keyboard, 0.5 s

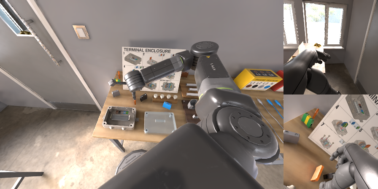R -40 458 385, 0 100 0, 1 0 100, 41, tips 15 7 125, 16 82 126, 6 44 74, -10 40 65, -21 39 59. L -536 107 -61, -32 66 68, 94 33 12, 96, tips 15 12 123, 21 -106 124, 4 -106 125, -13 -107 122, -28 -104 102. Base. Head -32 50. Camera 555, 0 78 63, 100 -1 0

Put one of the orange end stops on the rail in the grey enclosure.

R> a1 f25 x1 thumb 0 -2 -1 index 0 3 -1 little 0 0 1
